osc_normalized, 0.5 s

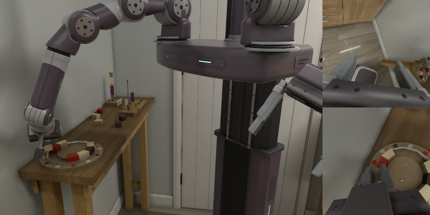R 473 -373 71, -18 -70 -69, -97 26 -2, 24. L 271 374 283, 55 -21 -81, 20 -91 37, 94. Base. Camera 637 569 463, -55 -78 -30, -82 57 -1

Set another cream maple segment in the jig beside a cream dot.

[-0.046, -0.001, -0.110, 0.000, 0.000, 0.000, 1.00, 0.000, 0.000, 0.000, 0.000, 0.000, 0.000, -1.00, 0.000, 0.000, 0.000]
